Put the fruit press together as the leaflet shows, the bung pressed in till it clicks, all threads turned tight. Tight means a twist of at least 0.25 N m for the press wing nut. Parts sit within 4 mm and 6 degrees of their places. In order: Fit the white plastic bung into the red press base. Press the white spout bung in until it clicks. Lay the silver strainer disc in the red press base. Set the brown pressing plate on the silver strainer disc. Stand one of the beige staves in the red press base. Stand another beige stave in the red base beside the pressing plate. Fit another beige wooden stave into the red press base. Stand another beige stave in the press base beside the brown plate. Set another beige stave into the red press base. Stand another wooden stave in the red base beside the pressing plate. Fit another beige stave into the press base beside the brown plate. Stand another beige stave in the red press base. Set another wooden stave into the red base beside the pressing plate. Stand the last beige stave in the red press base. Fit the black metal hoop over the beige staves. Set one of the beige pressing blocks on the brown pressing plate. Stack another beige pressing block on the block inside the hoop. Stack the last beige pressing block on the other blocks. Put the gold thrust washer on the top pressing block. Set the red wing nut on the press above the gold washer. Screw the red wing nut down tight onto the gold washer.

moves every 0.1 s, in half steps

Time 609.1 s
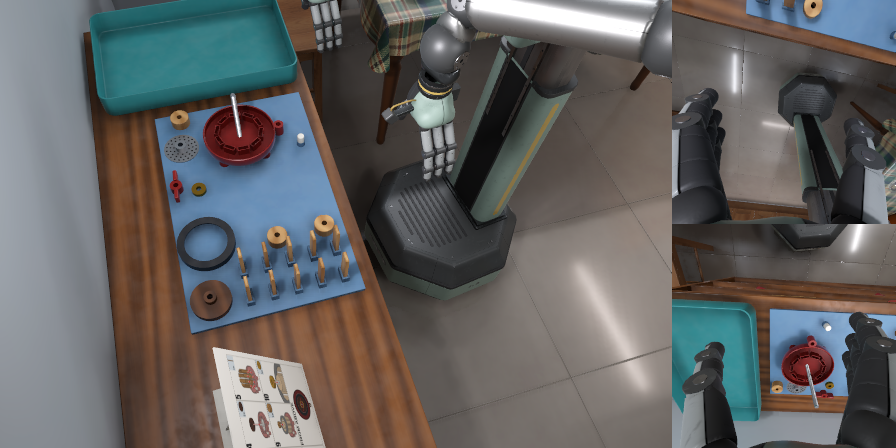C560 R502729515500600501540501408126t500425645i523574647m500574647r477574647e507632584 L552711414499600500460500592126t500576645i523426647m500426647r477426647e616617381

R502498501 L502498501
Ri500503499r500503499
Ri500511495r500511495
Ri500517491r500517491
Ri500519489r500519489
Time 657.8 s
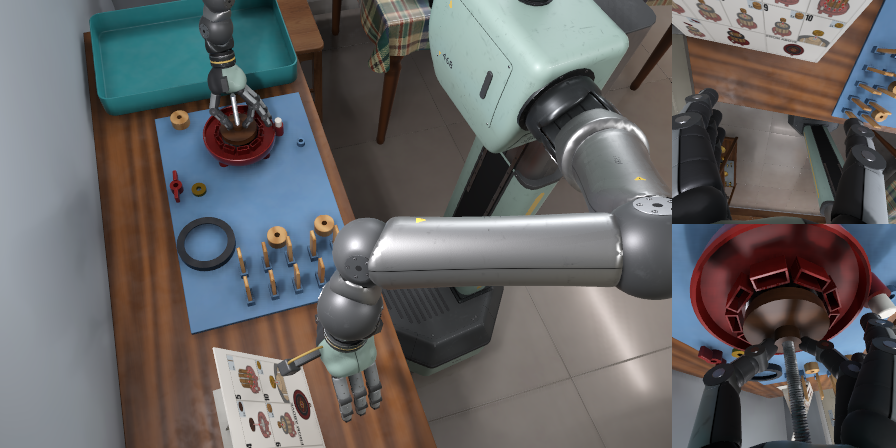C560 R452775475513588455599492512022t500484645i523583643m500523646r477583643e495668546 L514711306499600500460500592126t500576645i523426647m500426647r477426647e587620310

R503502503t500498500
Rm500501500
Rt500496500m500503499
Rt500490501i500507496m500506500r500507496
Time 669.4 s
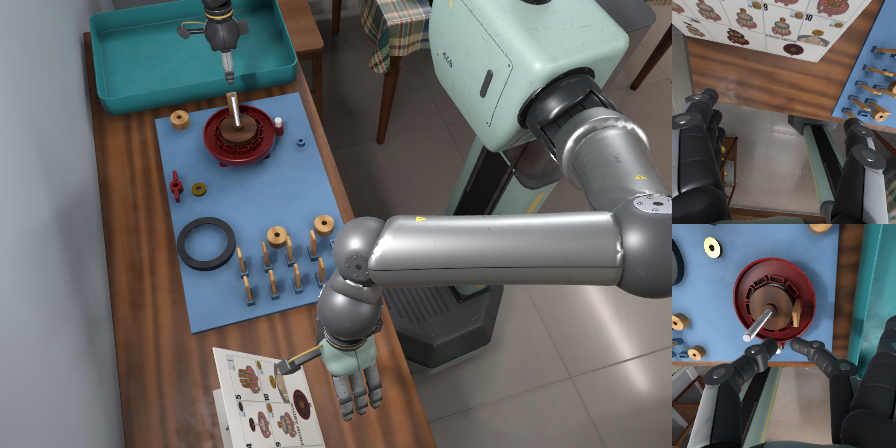C560 R452743487503599485480515597013t500484645i523601631m500514646r477600631e499657550 L514711307499600500460500592126t500576645i523426647m500426647r477426647e587619310

R538486430506530500500i500502498
R543510421506534500500i500504496
R545516419506536500500i500504496
R546516424507536498500t500499500m500501500
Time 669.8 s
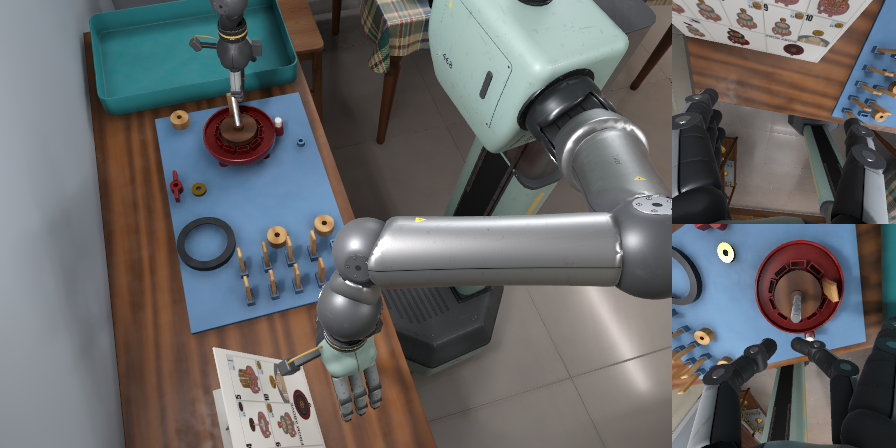C560 R460743471499600490504510599014t500483645i523599632m500515646r477603629e492654541 L514711306499600500460500592126t500576645i523426647m500426647r477426647e587620310

R547514422507538498500i500504496e453486429
R545514421504538499500t500499500i500504496
R545514421504536499500
R544516423505536497500
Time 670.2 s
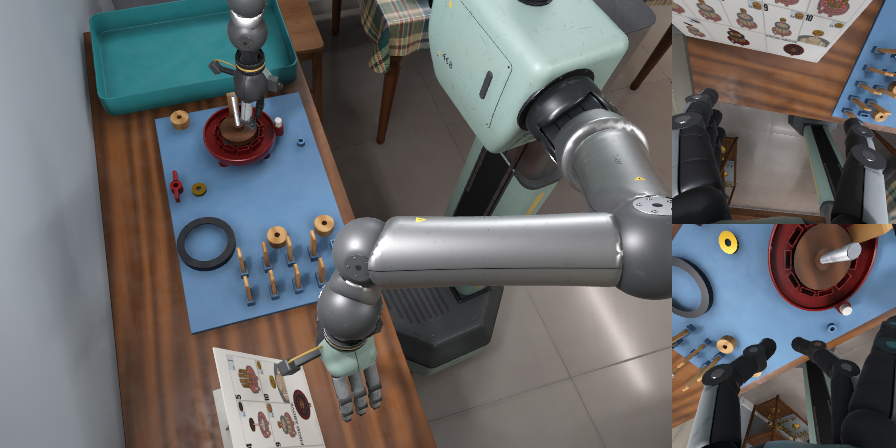C560 R470747454498600496531505595016t500482645i523599632m500516646r477603629e483652525 L514711306499600500460500592126t500576645i523426647m500426647r477426647e587620310

R543516421505536495500m500501500e463488401
R544516423505538495500t500499500i500504496e471480396
R545514421505538495500e476490398
R544514423505536495500
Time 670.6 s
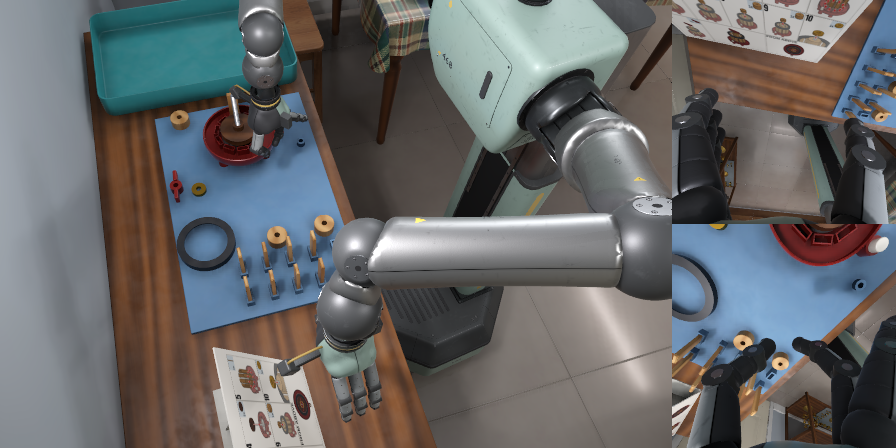C560 R479750437501600501556499583017t500482645i523599633m500517646r477603629e476649504 L514711306499600500460500592126t500576645i523426647m500426647r477426647e587620310

R542514422505536495500i500504496
R544514423505536495500t500499500m500501500e492516402
R544516425504536495500e501498405
R544516423504538495500i500504496e505502408
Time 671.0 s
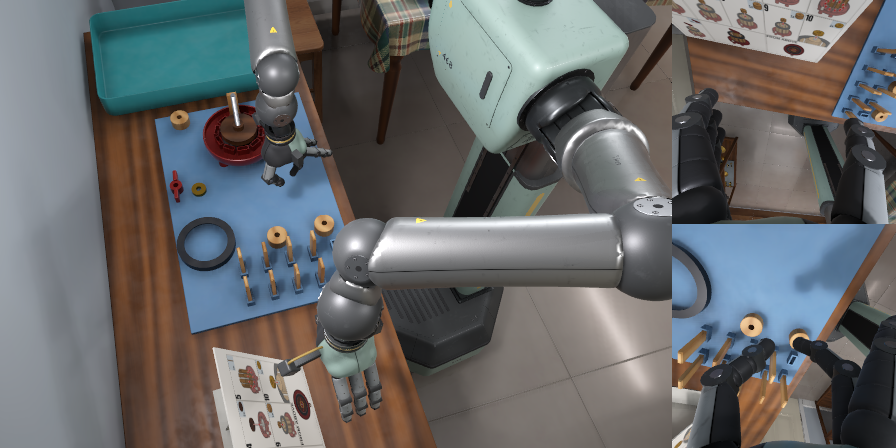C560 R488754420505600504576494564019t500481645i523598633m500517646r477603629e475651482 L514711306499600500460500592126t500576645i523426647m500426647r477426647e587620310

R542514424504536495500e506518419
R541516426502536494500t500499500m500501500e511526422
R541516426502536492500i500504496
R538518432502534494500
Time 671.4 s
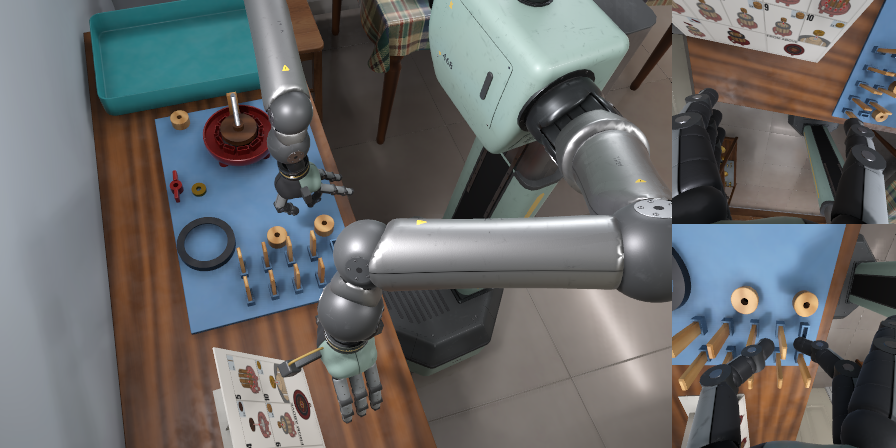C560 R497758403510599505591489541020t500480645i523598633m500518646r477603629e477656465 L514711306499600500460500592126t500576645i523426647m500426647r477426647e587620310

R534528445501528496500
R522526465499518498500
R510512486499508498500i500504496
hold
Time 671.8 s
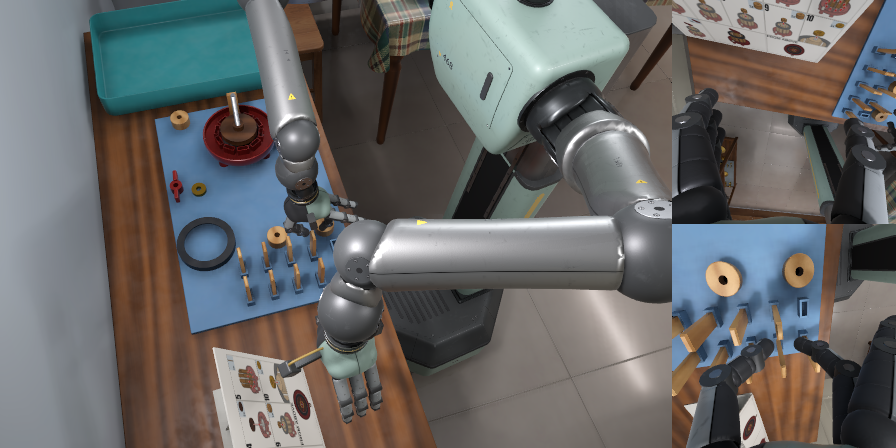C560 R502762394513599504595486527021t500480645i523598633m500518646r477603629e480661457 L514711306499600500460500592126t500576645i523426647m500426647r477426647e587620310

Ri500506494
hold
hold
Ri500504496
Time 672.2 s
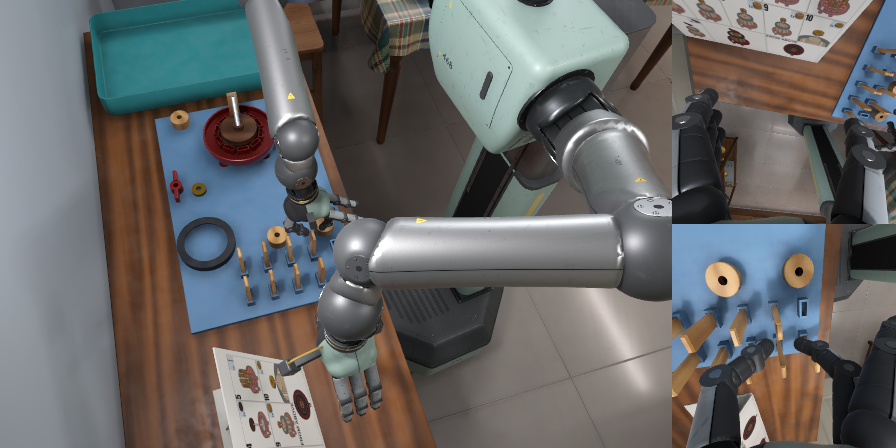C560 R502762394514599504595486527021t500480645i523599632m500518646r477603629e479661458 L514711306499600500460500592126t500576645i523426647m500426647r477426647e587620310

hold
R499498504
hold
hold
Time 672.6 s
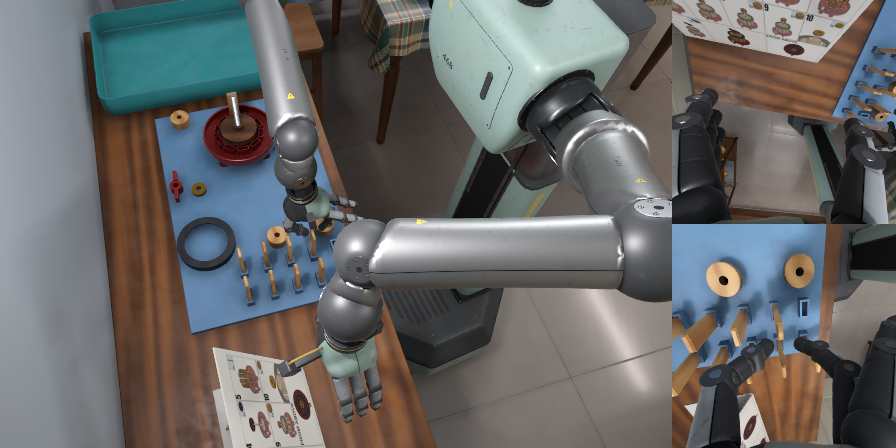C560 R502762394514599504595486527021t500480645i523598633m500518646r477603629e479661458 L514711306499600500460500592126t500576645i523426647m500426647r477426647e587620310

Ri500504496
R501502502
R503518503
R503534505501498502500t500502500m500499500
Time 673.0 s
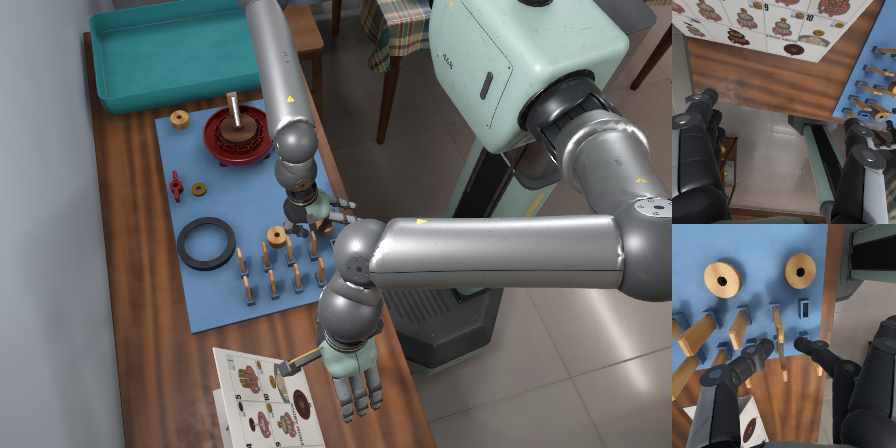C560 R502765394513599504595486527021t500480645i523598633m500518646r477603629e479663457 L514711306499600500460500592126t500576645i523426647m500426647r477426647e587620310

R501540504t500505500m500496500
R501536502t500505500
R501520502t500505500m500496500
R501506502500500500500t500505500m500495500
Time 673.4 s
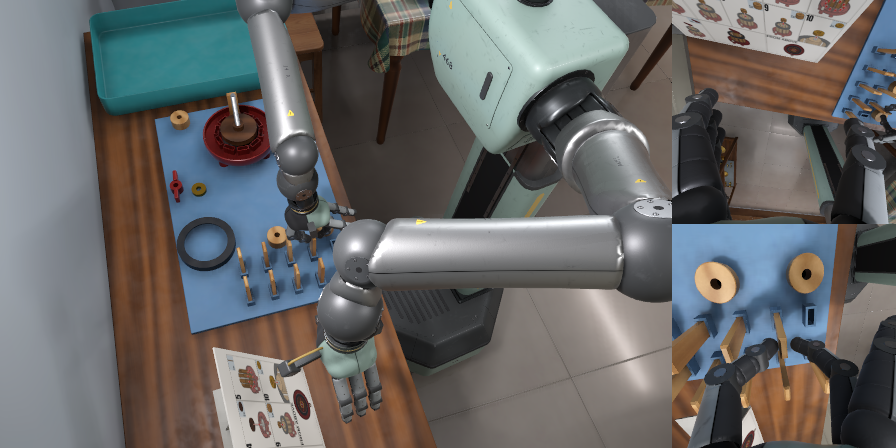C560 R502771394513599505595486528011t500485645i523598633m500514646r477603629e480667456 L514711306499600500460500592126t500576645i523426647m500426647r477426647e587620310

Rt500505500
Rt500505500m500495500
Rt500505500m500495500
Rt500502499i500504496m500496498
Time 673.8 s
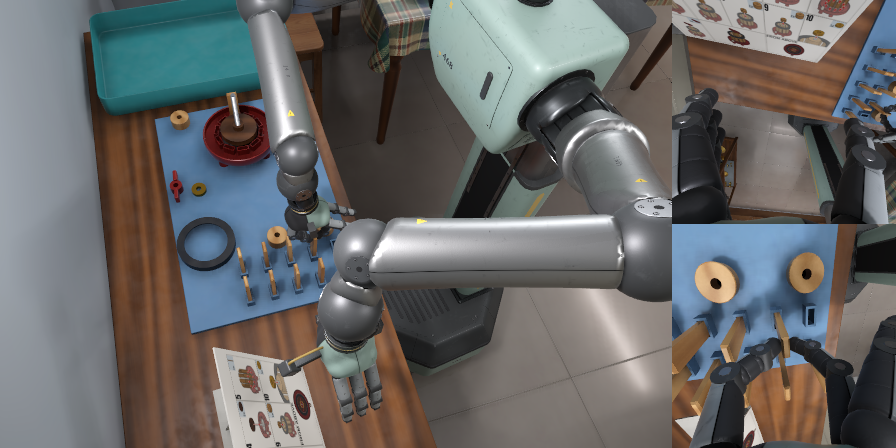C560 R502771394513599505595486528005t500489646i523598633m500511647r477603629e480667455 L514711306499600500460500592126t500576645i523426647m500426647r477426647e587620310

Rt500505497i500502498m500491495r500498502
R501496504t500508495i500498501m500487493r500494505
R501478504t500508496i500496503r500492506
R501454504i500495503m500488495r500493505
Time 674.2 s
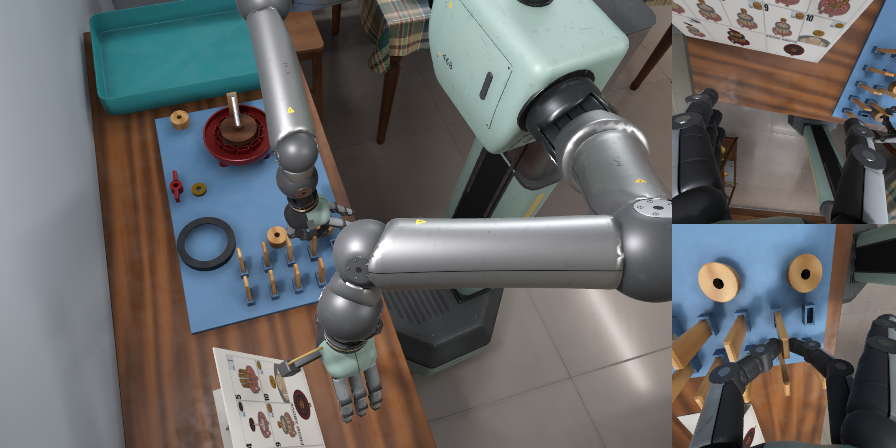C560 R502768394513599505595487528003t500489644i523592638m500510646r477596635e480666456 L514711306499600500460500592126t500576645i523426647m500426647r477426647e587620310

R493430509500502500500i500497502r500494505
R479416515500506500500r500493504
R455428529500512500500e494438538
R432452543501518498500i500502499r500496503e493442548
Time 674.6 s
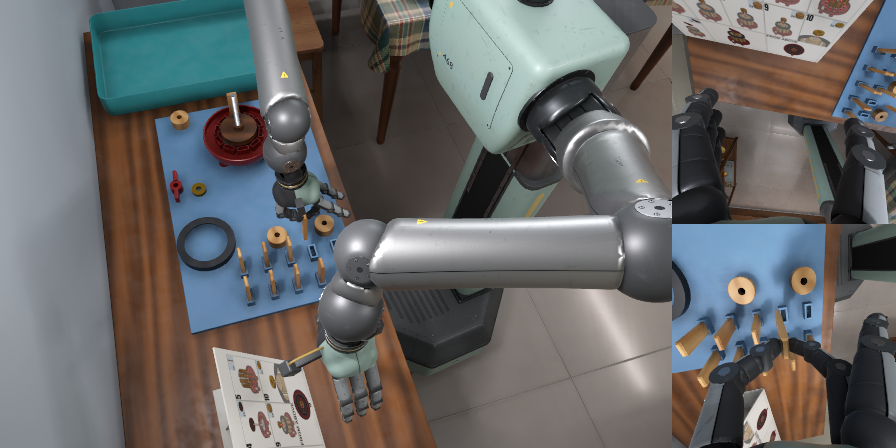C560 R495753398513599504597487522003t500489644i523587641m500510646r477586642e478655462 L514711306499600500460500592126t500576645i523426647m500426647r477426647e587620310

R418474550501522498500e488472557
R410490554500524500500e488492557
R412498555500522500500
R414498555500522500500
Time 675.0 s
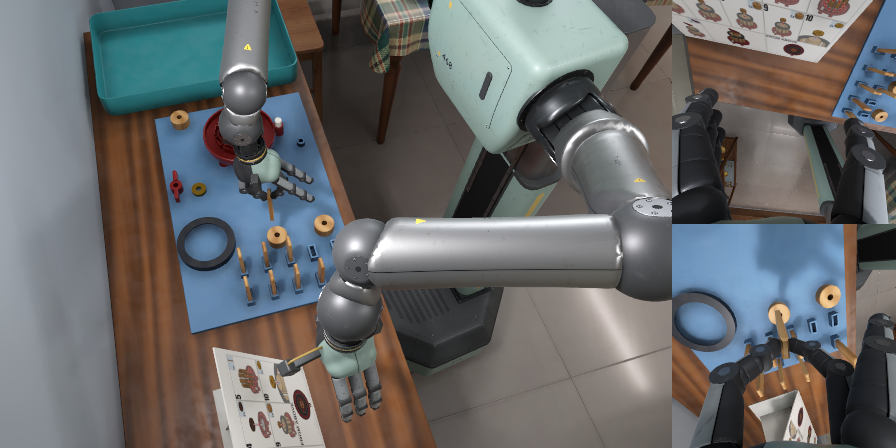C560 R476751409514599501599486505003t500489644i523589640m500510646r477588640e476651475 L514711306499600500460500592126t500576645i523426647m500426647r477426647e587620310

R419498561499524502500
R421498567499526502500
R426496573500526500500
R432496579500526500500
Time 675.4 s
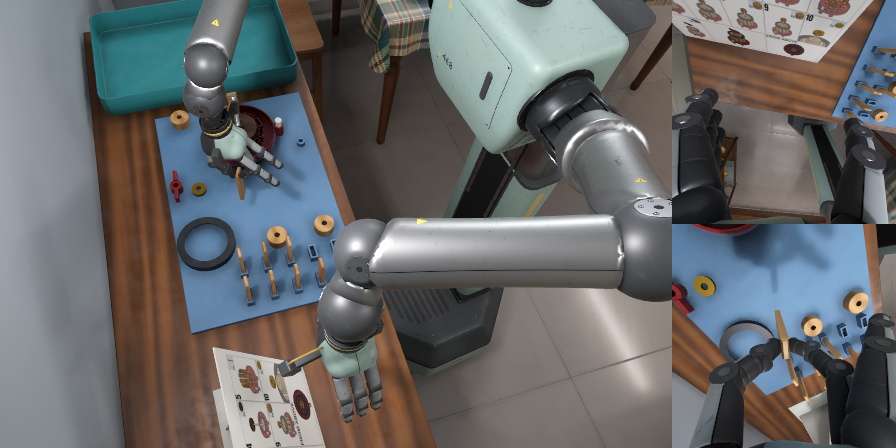C560 R459751423514599499598486486003t500489644i523589640m500510646r477589640e475652487 L514711306499600500460500592126t500576645i523426647m500426647r477426647e587620310

R443498586499526502500e502496559
R452498590499526502500
R461496595500524500500
R468496599500524500500
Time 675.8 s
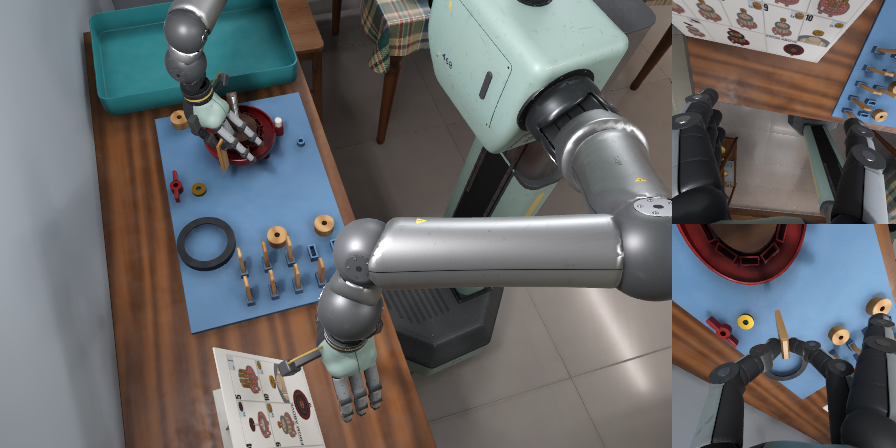C560 R448750443513599496594486468003t500489644i523589640m500510646r477589640e476652502 L514711306499600500460500592126t500576645i523426647m500426647r477426647e587620310

R479496600500524500500
R484498601500524500500
R488498603502524501500
R491496606502524501500
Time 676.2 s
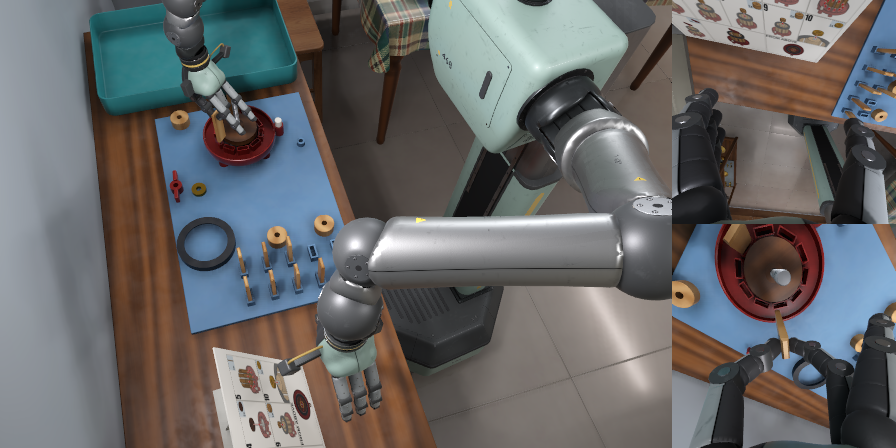C560 R444750465512599494586486451003t500489644i523589640m500510646r477589640e480653520 L514711307499600500460500592126t500576645i523426647m500426647r477426647e587620310

R492496604500524500500e531504569
R491500599500522500500e531502560
R493512577500516500500
R497524549500512500500
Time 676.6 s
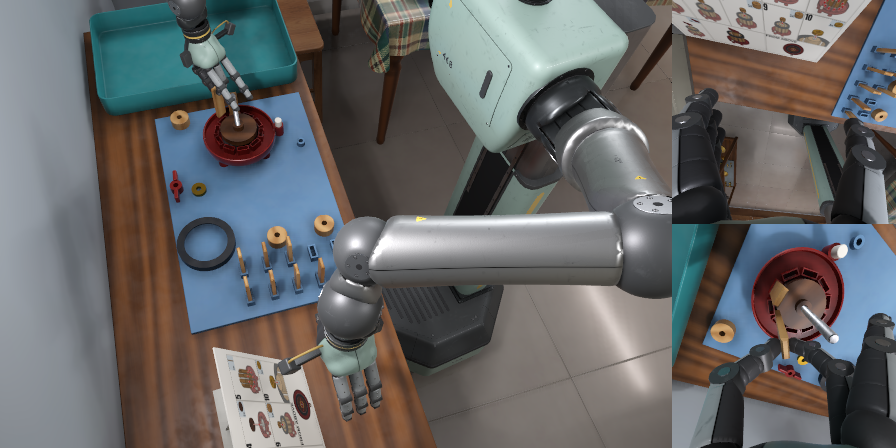C560 R442752483511599491578486439003t500489644i523589640m500510646r477589640e487654534 L514711307499600500460500592126t500576645i523426647m500426647r477426647e587620310

R500520523
R500506506
hold
hold
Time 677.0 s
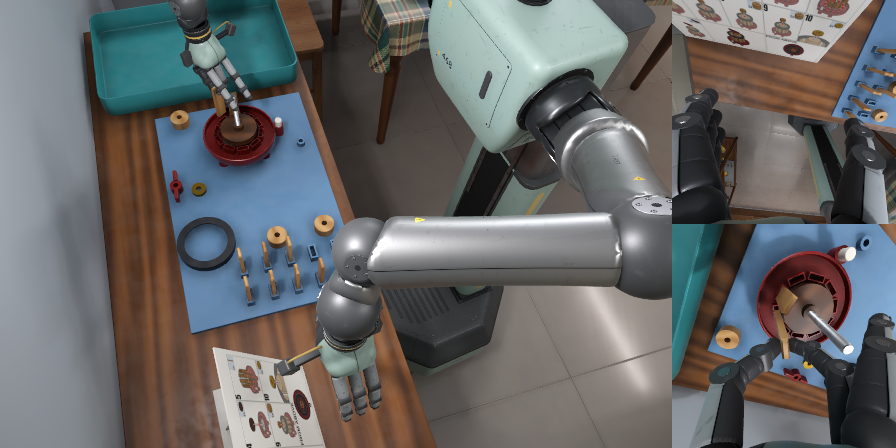C560 R442754485511599491577486438003t500489644i523589640m500510646r477589640e488656535 L514711306499600500460500592126t500576645i523426647m500426647r477426647e587620310

hold
hold
R502498499
hold
R504498499
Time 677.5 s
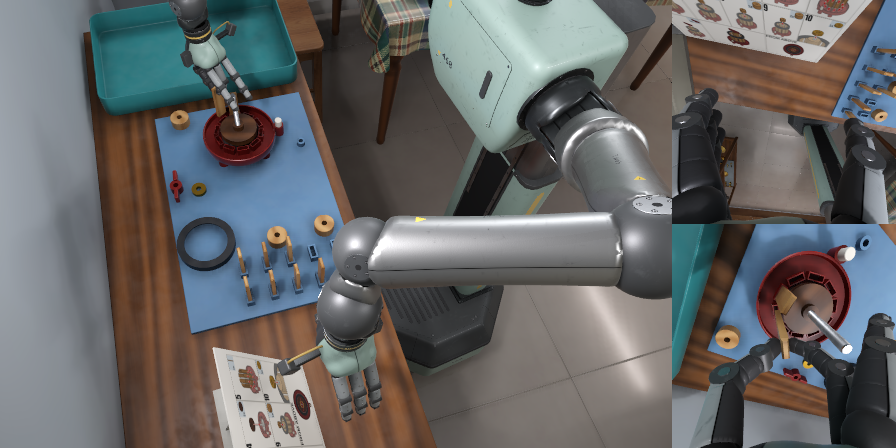C560 R442754485511599491577486438003t500489644i523589640m500510646r477589640e487656535 L514711307499600500460500592126t500576645i523426647m500426647r477426647e587620310

hold
hold
hold
R502512501
R500524500
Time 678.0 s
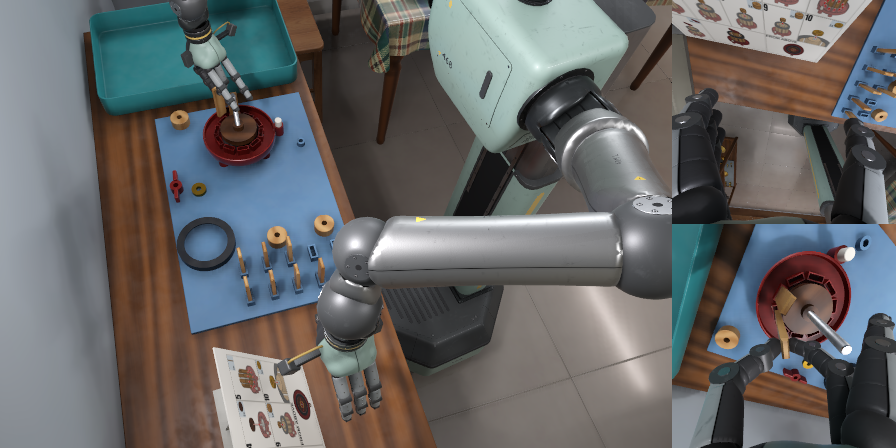C560 R442755485511599491577486438003t500489644i523589640m500510646r477589640e487656535 L514711307499600500460500592126t500576645i523426647m500426647r477426647e587620310

R502522499
R502516499
R502514499
R504516501
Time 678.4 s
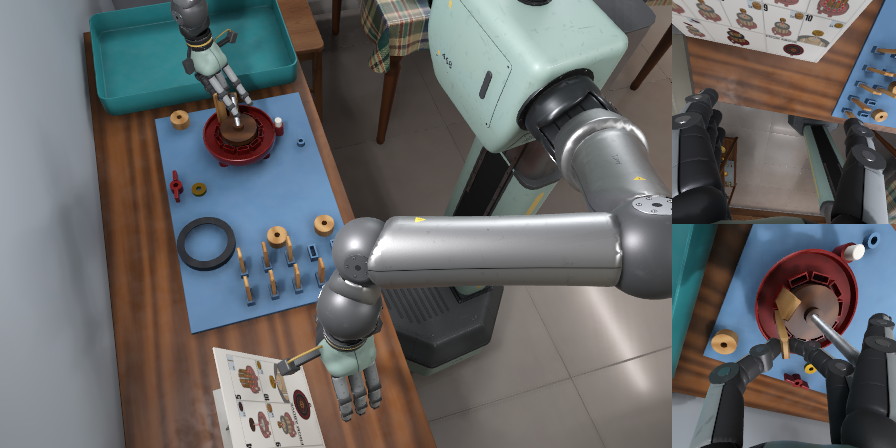C560 R442759485511599491577486438003t500489644i523589640m500510646r477589640e487658534 L514711307499600500460500592126t500576645i523426647m500426647r477426647e587620310

R502520499
R502524499
R502516499
hold
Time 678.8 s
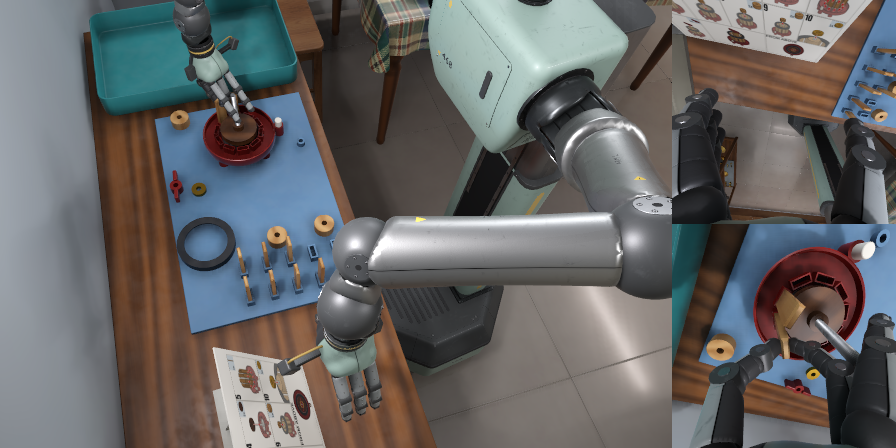C560 R442764484511599491577486438003t500489644i523589640m500510646r477589640e486660533 L514711307499600500460500592126t500576645i523426647m500426647r477426647e587620310

R502498501
hold
Rt500506498m500491497
Rt500502499m500497499
Rt500499500m500501500
hold
Rt500499500
Rt500499500m500501500
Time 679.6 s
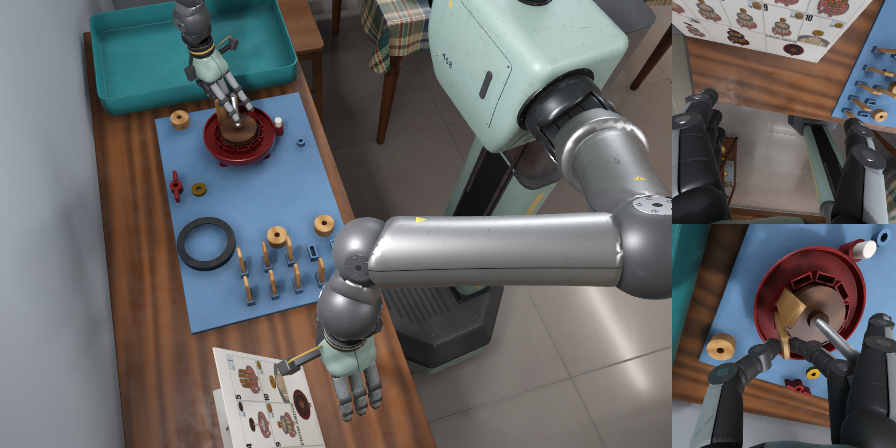C560 R442764484511599491577486438008t500487645i523589640m500513646r477589640e486660533 L514711307499600500460500592126t500576645i523426647m500426647r477426647e587620310

Rt500497500m500502500
hold
Rt500497500i500502498r500503498
Ri500506495r500506495
R502494501i500508494m500501500r500509493
R502474501t500499500i500511492r500507495
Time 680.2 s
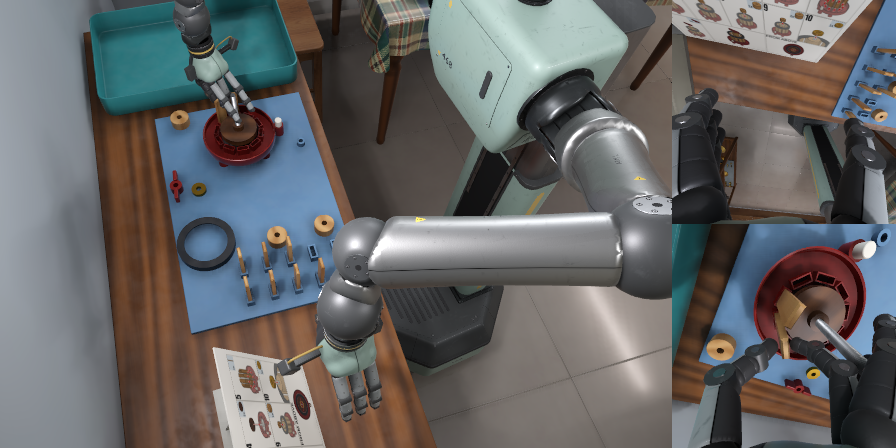C560 R442764484511599491577486438012t500484645i523593637m500514646r477591638e486660534 L514711307499600500460500592126t500576645i523426647m500426647r477426647e587620310

R502450499i500508493r500507495
R504422499i500505495r500504497
R505406497i500503497r500504496
R515414475501494502500
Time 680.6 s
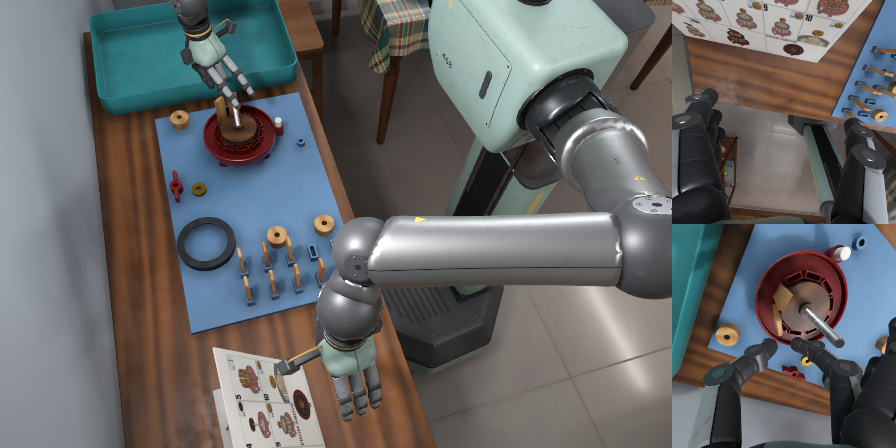C560 R442749484511599491577486438013t500484645i523601630m500515646r477597634e488655536 L514711307499600500460500592126t500576645i523426647m500426647r477426647e587620310

R527438449503486503500t500499500m500501500r500504497e492464477
R537472425505478505500r500506495e480472459
R545502411505474505500t500499500m500501500e473486449
R550520404505472505500t500499500e469494441
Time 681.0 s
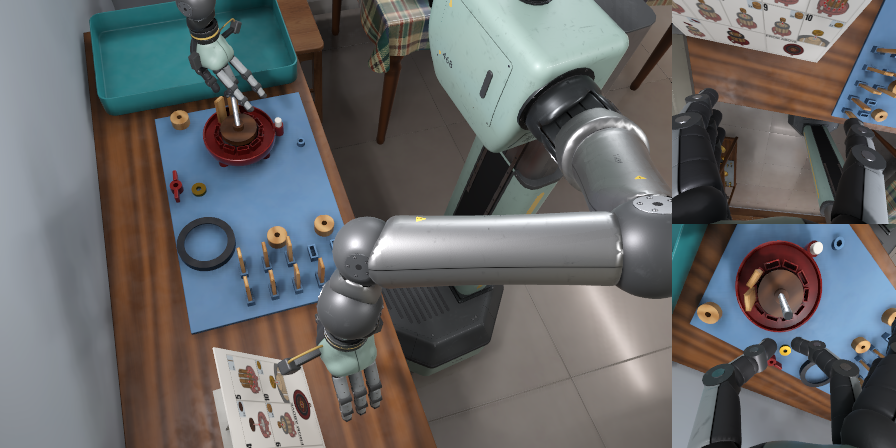C560 R450742470508600495586491450015t500483645i523602629m500515646r477601631e486649530 L514711307499600500460500592126t500576645i523426647m500426647r477426647e587620310

R549520406504472507500t500499500m500501500e468498435
R550518408502474509500e472494430
R550518408502474509500t500499500m500501500e472498422
R551518406502472507500e472502413
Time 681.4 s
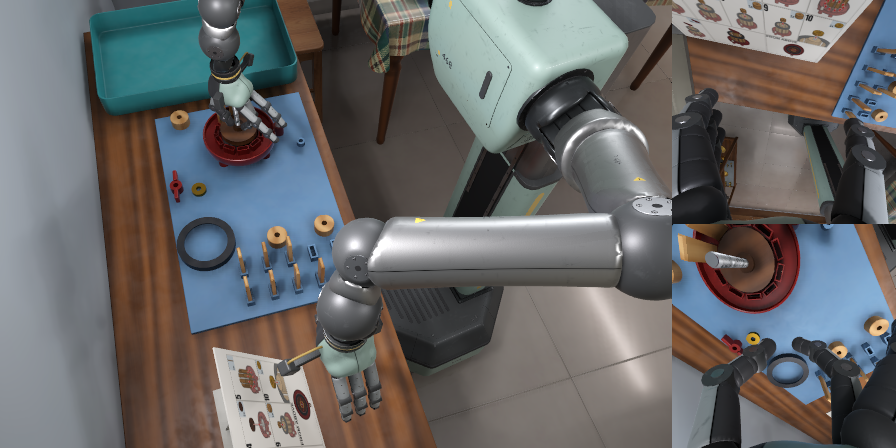C560 R460747450502600499595498468016t500482645i523602629m500516646r477602629e479648515 L514711306499600500460500592126t500576645i523426647m500426647r477426647e587620310

R549520406500472506500t500499500m500501500e476506408
R549520406500472508500e481506405
R548518408500472508500t500499500m500501500e486508403
R550518410500474508500e492506402
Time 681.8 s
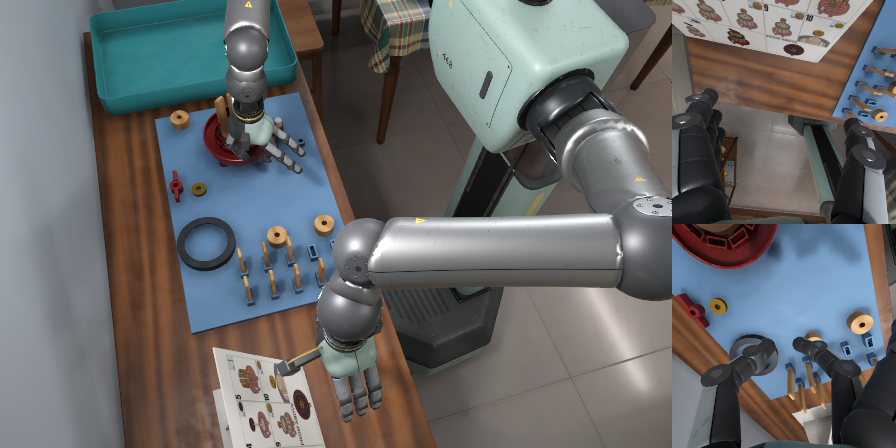C560 R470751429497600501599503489018t500481645i523602629m500517646r477602629e475649495 L514711306499600500460500592126t500576645i523426647m500426647r477426647e587620310

R548518408500474508500t500499500
R550520408500472508500
R548518410497472510500t500499500m500501500
R548518410497472510500
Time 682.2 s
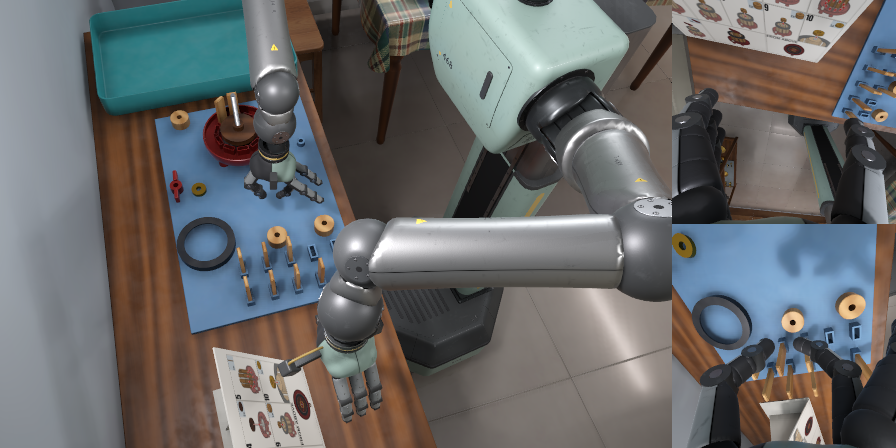C560 R480756409490600499599510509019t500481645i523602629m500518647r477602629e476651474 L514711306499600500460500592126t500576645i523426647m500426647r477426647e587620310

R547520411498472508500
R542526424498478508500e524514415
R531532446498484506500
R516520471497490503500
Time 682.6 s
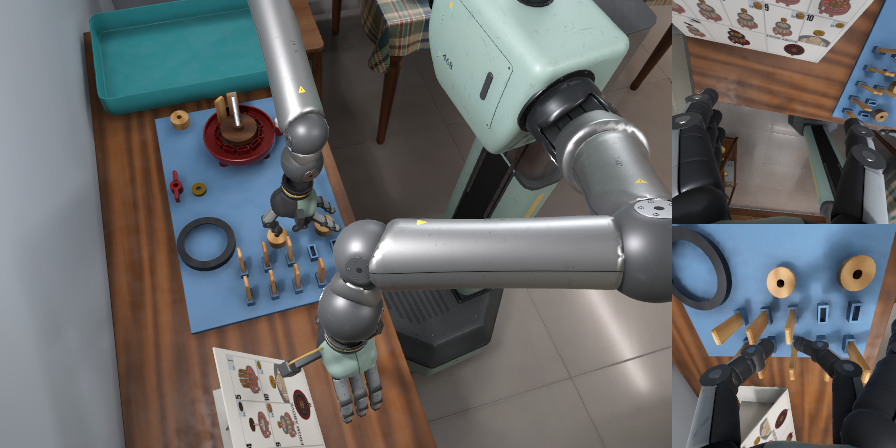C560 R489762392485599497595515526021t500480645i523602629m500518647r477602629e481655456 L514711306499600500460500592126t500576645i523426647m500426647r477426647e587620310

hold
hold
R501500504
R501502502
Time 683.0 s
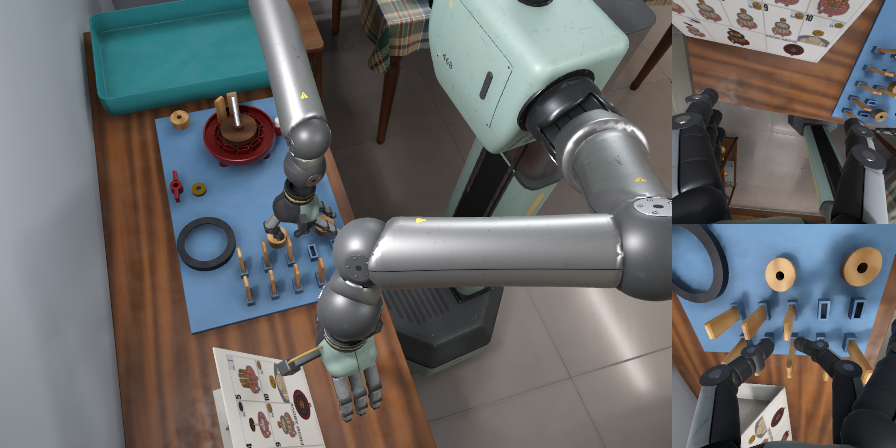C560 R489762391485599495595516527021t500480645i523602629m500518647r477602629e481655455 L514711307499600500460500592126t500576645i523426647m500426647r477426647e587620310

R501516502502500501500
R501532504t500502500m500498500
R501540504t500505500m500495500
R499536504500500500500
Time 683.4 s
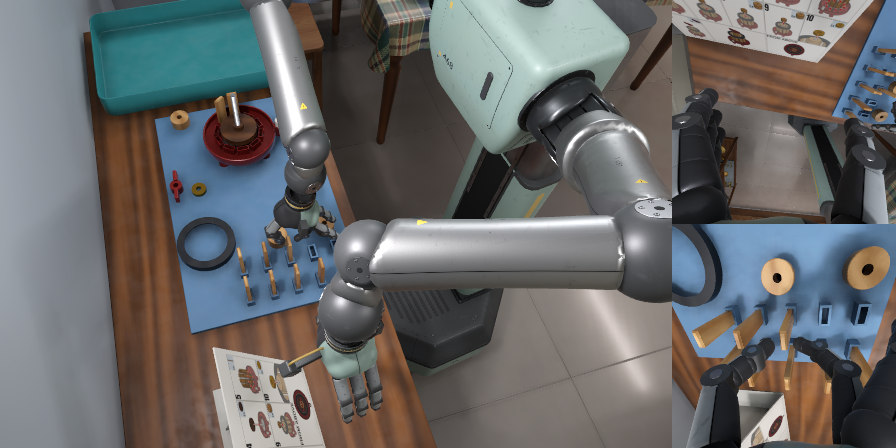C560 R489769391485599497595516528017t500482645i523602629m500517647r477602629e481659453 L514711306499600500460500592126t500576645i523426647m500426647r477426647e587620310

R501520504t500505500m500495500
Rt500505500m500495500
Rt500505500m500495500
Rt500505500m500495500
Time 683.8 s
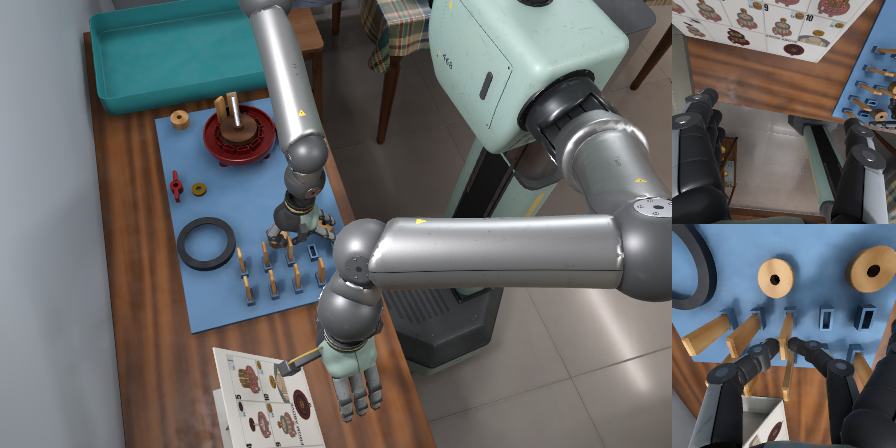C560 R489771391485599497595515528007t500487645i523602629m500511647r477602629e481661453 L514711306499600500460500592126t500576645i523426647m500426647r477426647e587620310

Rt500501499m500498499
Rt500504498i500498502m500493497r500499501
Rt500507496i500496504m500488494r500496504
R501496502t500508497i500494505m500487494r500492507
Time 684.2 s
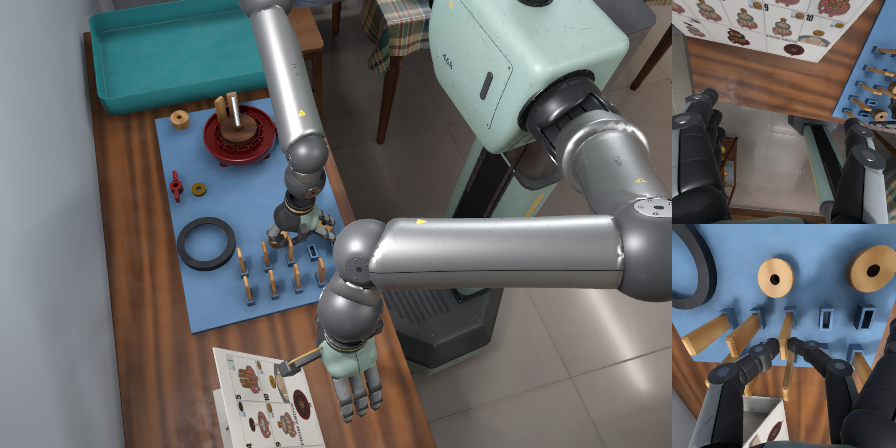C560 R489771391485599497595515528004t500488645i523601631m500510646r477601630e481661453 L514711306499600500460500592126t500576645i523426647m500426647r477426647e587620310

R501478502t500508497i500494505
R501454504i500494505r500493505
R498430514500496500500i500493505r500494505
R494418528500494500500i500493505r500495504
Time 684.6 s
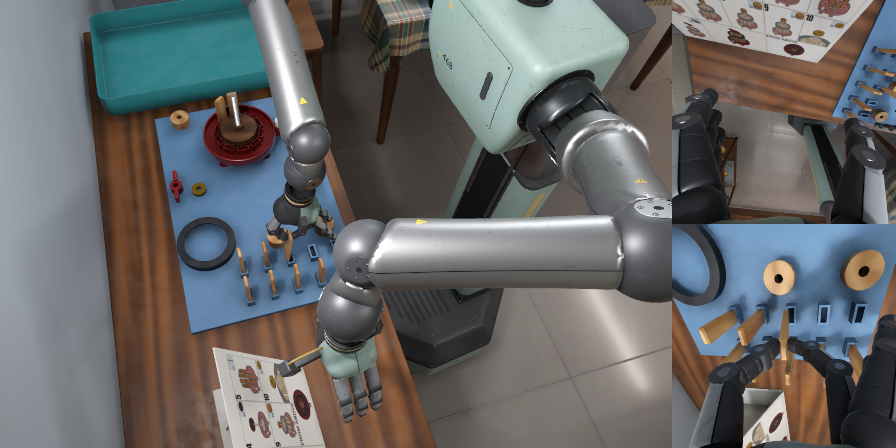C560 R489763392485599496595515529003t500489644i523594637m500510646r477592638e481656456 L514711306499600500460500592126t500576645i523426647m500426647r477426647e587620310

R485428554500488500500i500494504r500494504e487446563
R479450577500480500500i500494504r500497502e483456583
R476474593500476500500e483470597
R475490599500474500500
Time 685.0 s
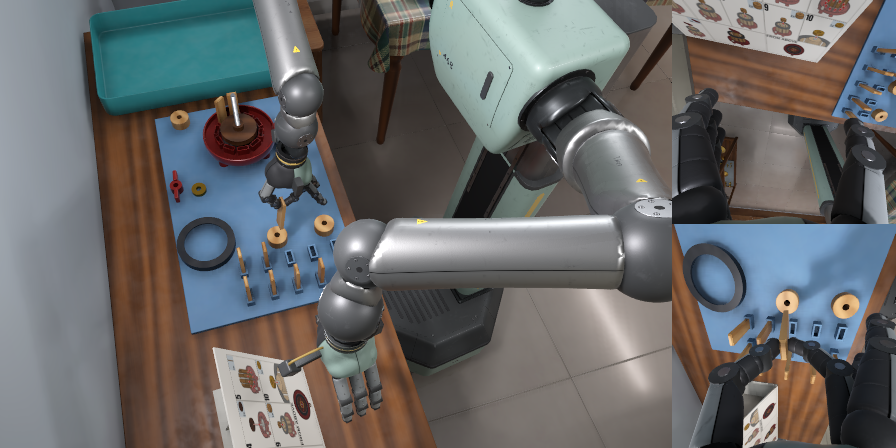C560 R485751406485599494590516541003t500489644i523586642m500510646r477586642e477646473 L514711306499600500460500592126t500576645i523426647m500426647r477426647e587620310

R472498600500474500500
R472498600500476500500
R475496599500476500500
R475496599500474500500
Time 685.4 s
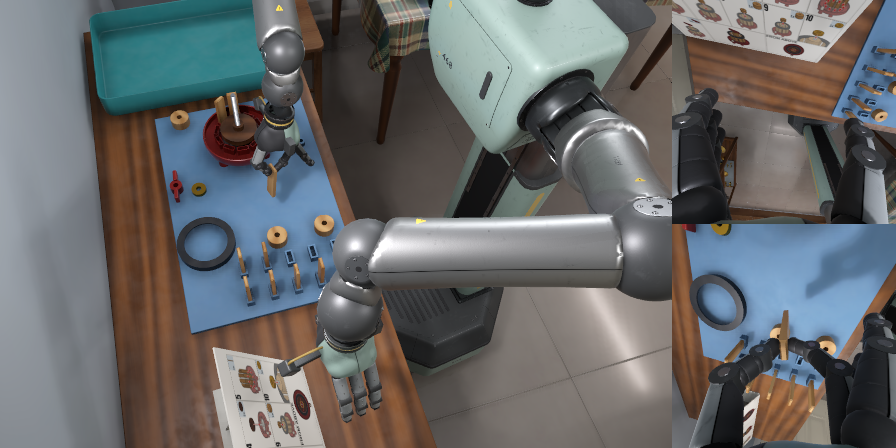C560 R479751427487599491581516557003t500489644i523585642m500510646r477586642e476645498 L514711306499600500460500592126t500576645i523426647m500426647r477426647e587620310

R472498600500474500500e523500612
R472498600500474500500e530508610
R474496601500474500500e536528616
R474498601502474501500e542536611
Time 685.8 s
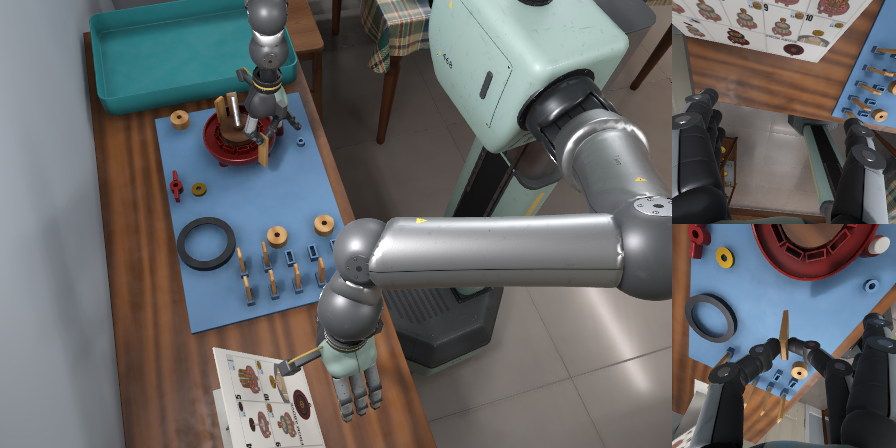C560 R472750449489599488568516572003t500489644i523585642m500510646r477586642e483648524 L514711306499600500460500592126t500576645i523426647m500426647r477426647e587620310

R472498600502476501500
R473496598500476500500e555536592
R473496598499474502500
R475498599501474502500
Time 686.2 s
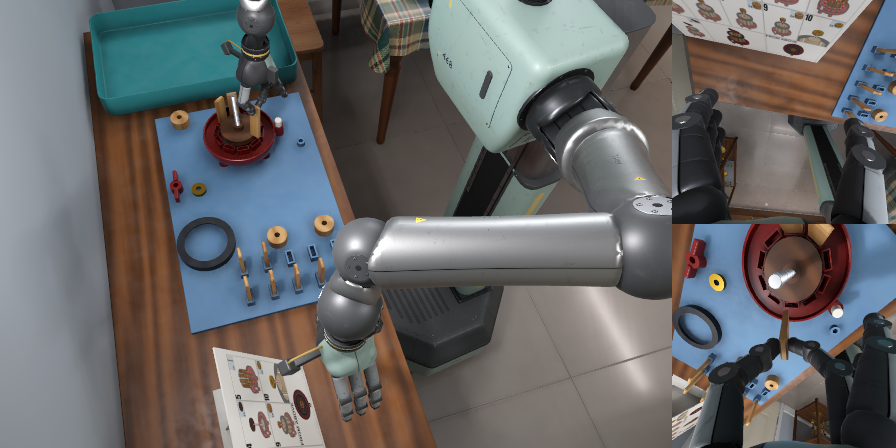C560 R466750470492599487553516583003t500489644i523585642m500510646r477586642e495656545 L514711307499600500460500592126t500576645i523426647m500426647r477426647e587620310

R472498600502474501500
R474500594502476501500
R480512573500480500500
R489524549500486500500
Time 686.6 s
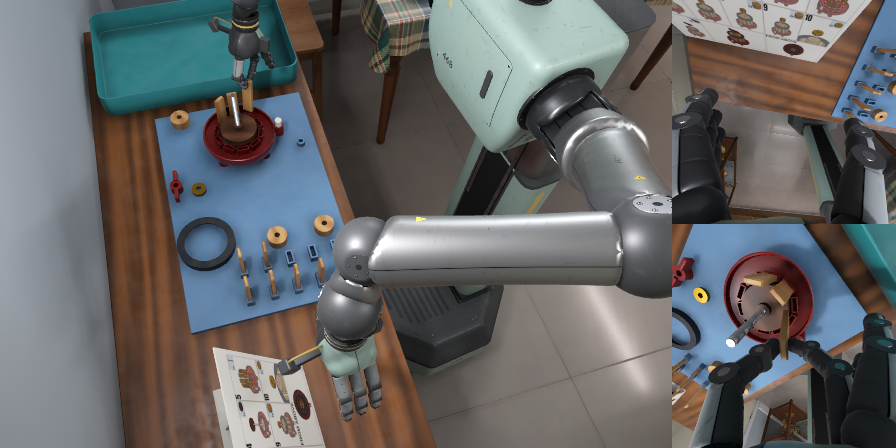C560 R461751489494599485538516591003t500489644i523585642m500510646r477586642e507661557 L514711307499600500460500592126t500576645i523426647m500426647r477426647e587620310

R496520524
hold
hold
hold
